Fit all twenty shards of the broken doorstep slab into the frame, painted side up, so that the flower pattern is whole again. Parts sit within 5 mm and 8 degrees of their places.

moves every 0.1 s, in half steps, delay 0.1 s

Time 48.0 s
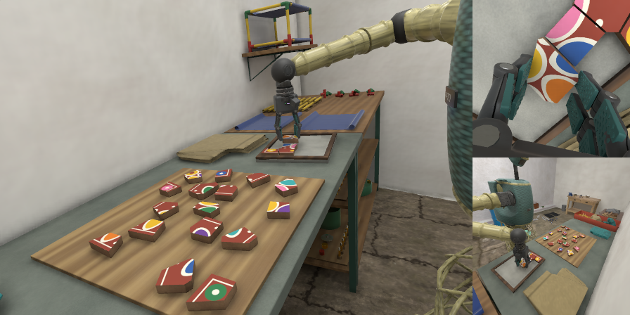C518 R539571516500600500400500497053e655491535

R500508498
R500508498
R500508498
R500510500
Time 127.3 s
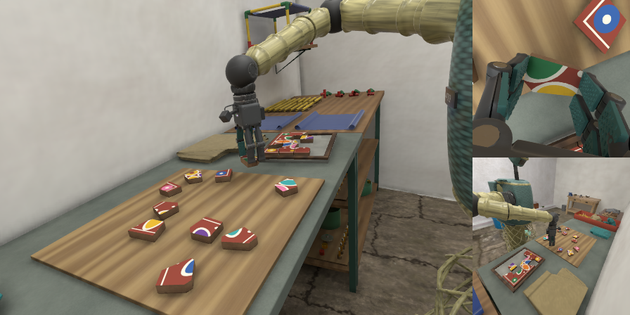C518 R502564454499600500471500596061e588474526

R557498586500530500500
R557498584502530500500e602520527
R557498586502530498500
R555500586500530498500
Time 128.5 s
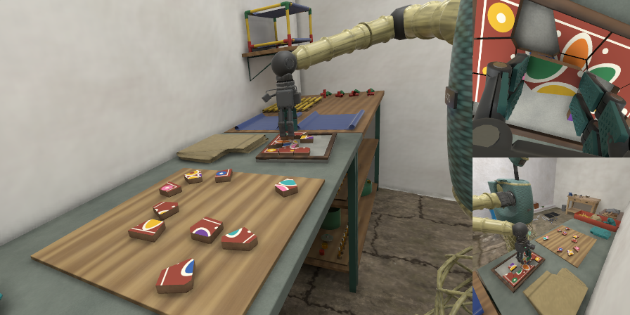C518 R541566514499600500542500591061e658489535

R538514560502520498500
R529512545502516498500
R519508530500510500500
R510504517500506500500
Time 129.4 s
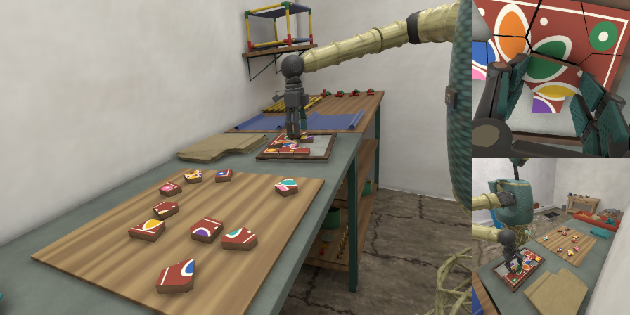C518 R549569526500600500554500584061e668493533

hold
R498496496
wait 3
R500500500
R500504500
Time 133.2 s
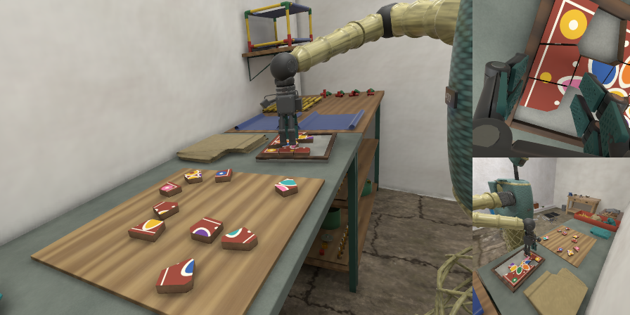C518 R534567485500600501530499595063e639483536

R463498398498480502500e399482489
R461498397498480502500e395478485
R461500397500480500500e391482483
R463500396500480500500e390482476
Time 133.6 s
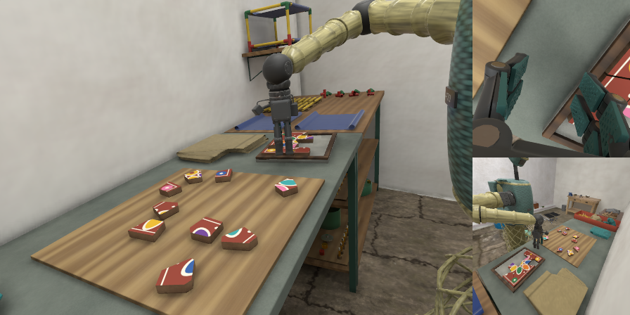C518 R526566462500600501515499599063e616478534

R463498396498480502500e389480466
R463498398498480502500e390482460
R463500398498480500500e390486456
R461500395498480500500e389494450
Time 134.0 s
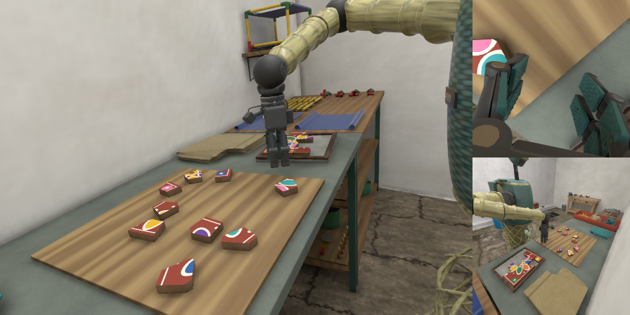C518 R517567440500600501499499600063e591474527

R461498395500480500500e391492444
R463500398500480502500e396494439
R461500397498480502500e402496435
R463498398498480500500e405498430
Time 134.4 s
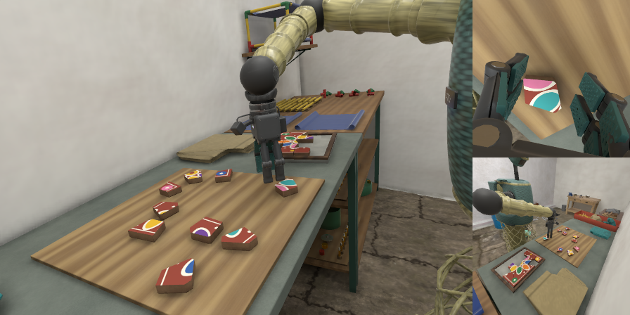C518 R509567416500600501484499599063e566472515

R463500398498480500500e409502426
R463502398498480502500e415504425
R462504400500480502500e420506423
R464508406500482500500e427512426
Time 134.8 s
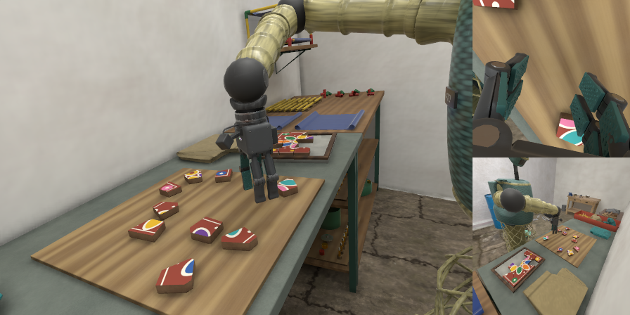C518 R500567394500600500468500595063e545471498

R467514412500482500500
R473516429498486502500
R482512446498490502500
R488508465500494502500
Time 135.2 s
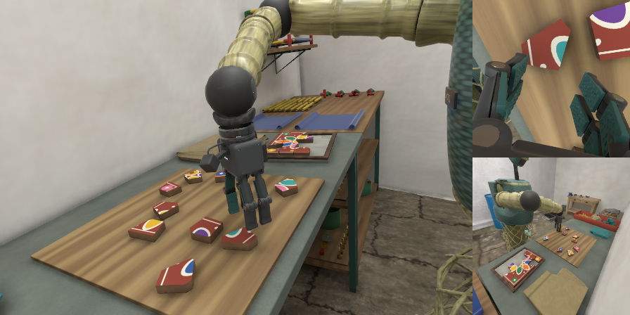C518 R493570373500600500456500590063e529474479

R492506479500496502500
R497504492
hold
hold
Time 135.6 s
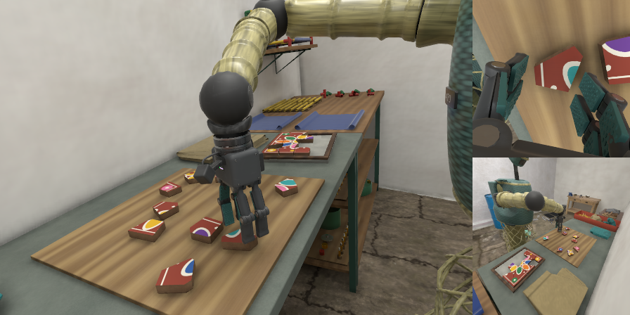C518 R491571369499600500453499588063e527475477

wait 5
R500500500
hold
hold
R500504500
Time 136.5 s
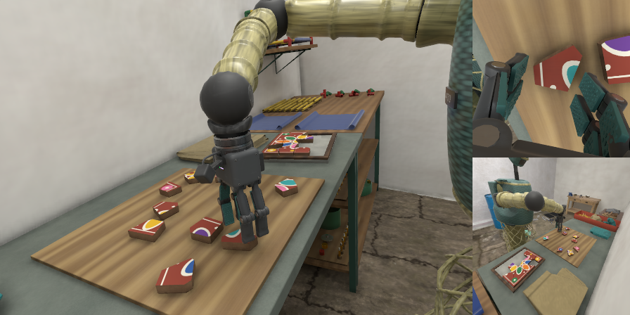C518 R491571369499600500453499588063e527475477

R500510500
R500516500
R500520500
R500518500
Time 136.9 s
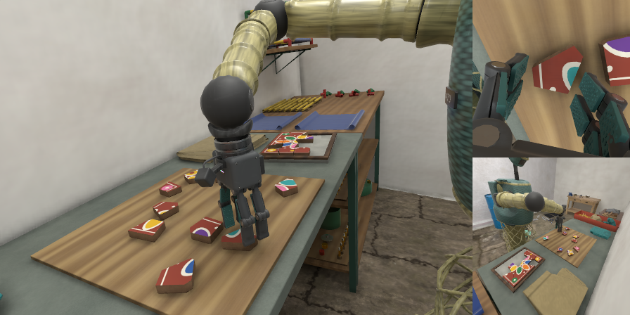C518 R491574369499600500453499588063e527477477

R500512500
hold
hold
R500500500500500500477
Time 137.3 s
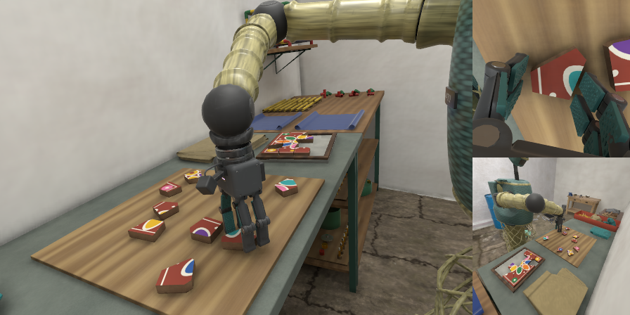C518 R491576369499600500453500588064e527478476

hold
hold
hold
hold
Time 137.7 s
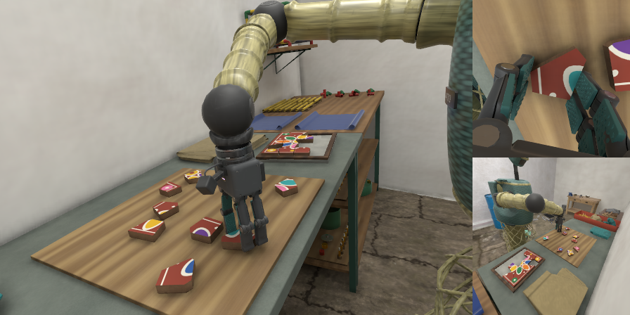C518 R491576369499600500453500588052e527478477

hold
R500490500
R502478502
R505462509500498500500e513480513
R512452519e522478524
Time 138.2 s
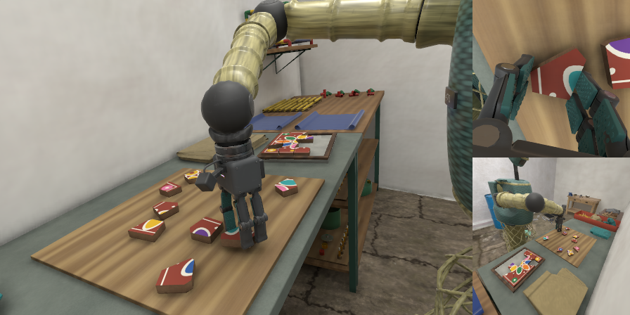C518 R491574370499600500453500588052e527476477

R522458537500498500500e532478540
R532472556500496500500e543482551
R541486573500494500500e556488564
R548496583500492498500e566494575
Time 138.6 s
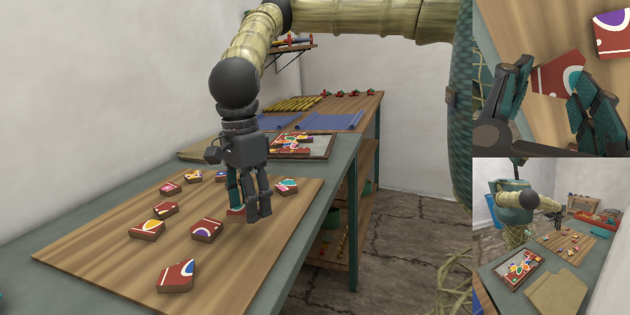C518 R496565377499600500451499587052e534471486

R551500590500492498500e573498574
R551500590502494498500e578498577
R551498590502494500500e585500573
R553498590502492500500
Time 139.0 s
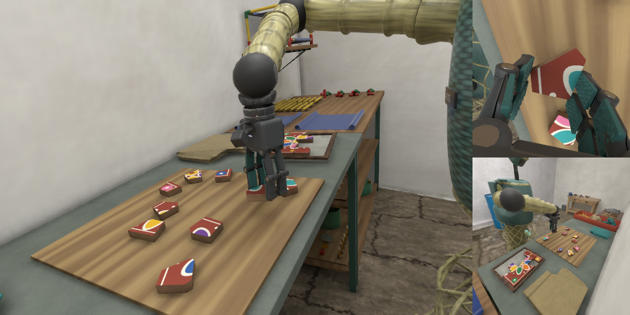C518 R507565397499600500446500584052e550471503

R553500590500492498500
R551500590500492498500
R549498590502494498500e604510561
R551498590502494498500
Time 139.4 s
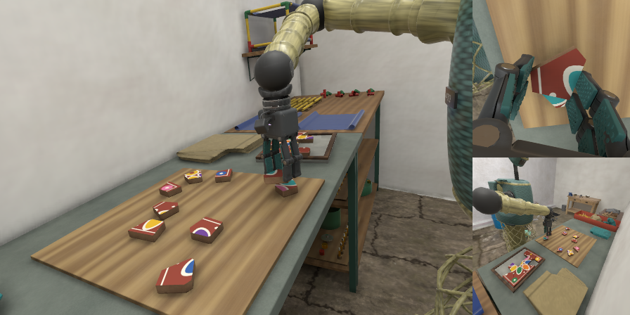C518 R518565417499600500441500581052e572471518

R551500590500492498500
R551500588502492500500
R549500590502494500500e623520539
R549498590502494498500e625526533
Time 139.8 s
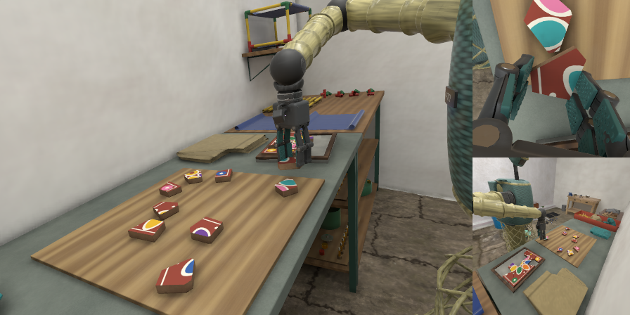C518 R530565437499600500437499578052e598474530

R551500590500492498500
R551500590502492500500
R551498590502494500500
R549498590502494498500
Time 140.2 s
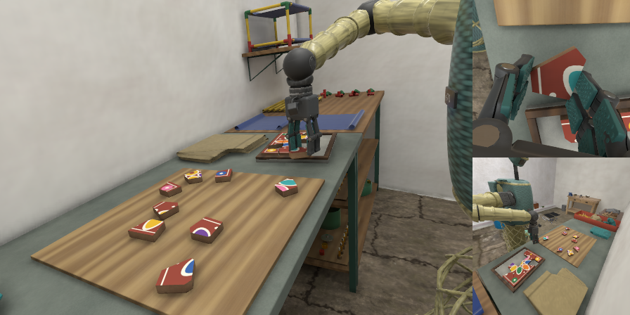C518 R541565457499600500433499574052e628480536

R549500590502492498500
R549504590502492500500
R547508585502494500500
R542512577502494498500
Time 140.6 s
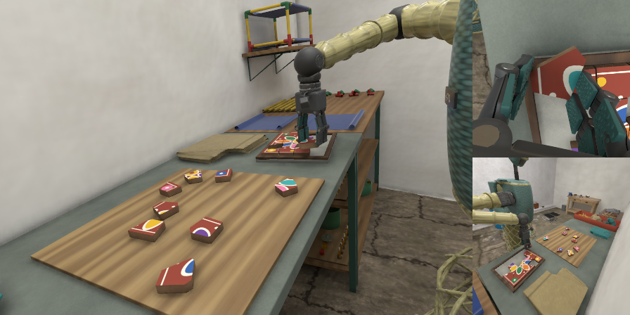C518 R552565477499600500429499570052e656488535

R534514562
R525512549502496498500
R517508532
R510506519
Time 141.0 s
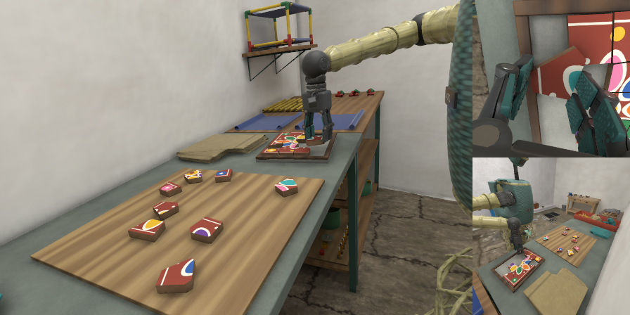C518 R561568491500600501426499567052e673496532

R503502508500500500500
hold
hold
hold
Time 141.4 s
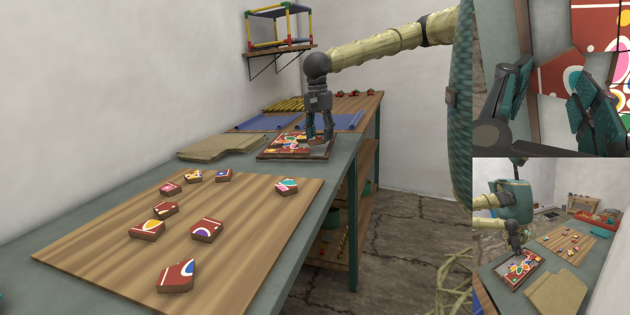C518 R562569494500600501426499567052e675497531

hold
hold
R498498498
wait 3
R500500498
R500504500
R500508500
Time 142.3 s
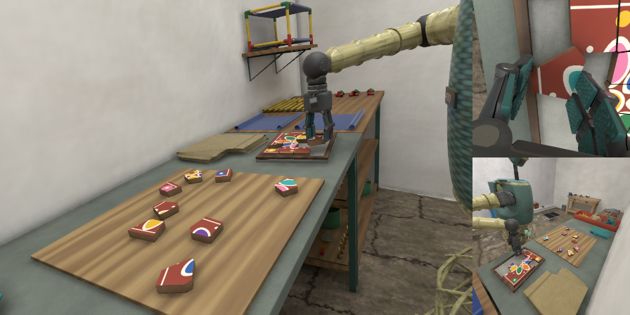C518 R562570493500600501426499567052e675497531

R500510500
R500510498
R500510498
R500508498
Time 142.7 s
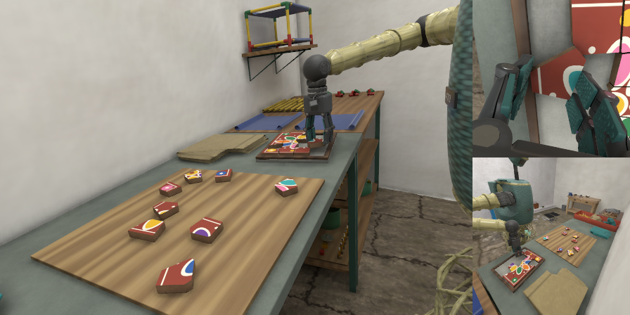C518 R562572494500600501426499567052e675497531

R500508498
R500510500
R500510500
R500508498
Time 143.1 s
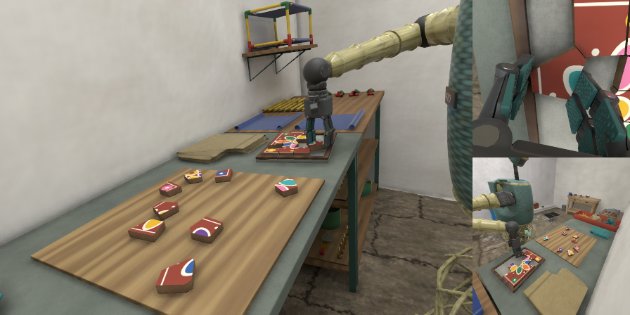C518 R562574494500600501426499567052e674497531

R500504498
hold
R500500500
hold
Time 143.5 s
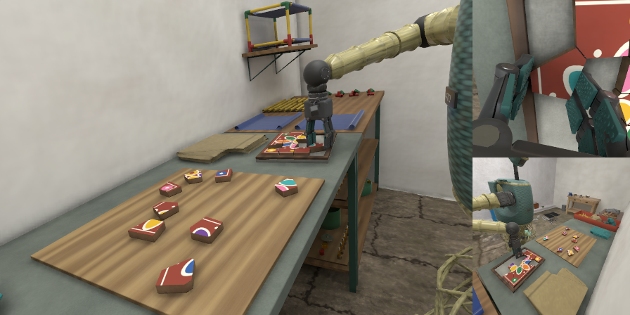C518 R562576494500600501426499567052e674497531

hold
R500500498500500500510
R500500498500500500505
hold
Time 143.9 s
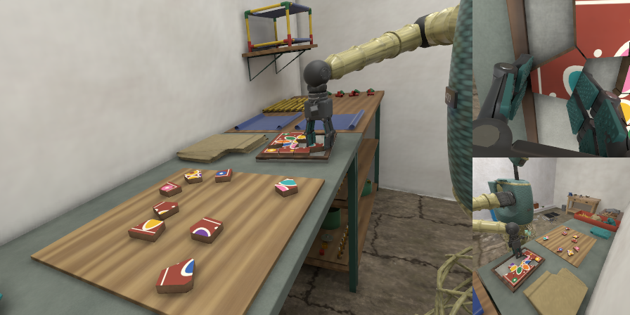C518 R562576494499600501426499567062e674497531

hold
hold
hold
R498490498
R496482496
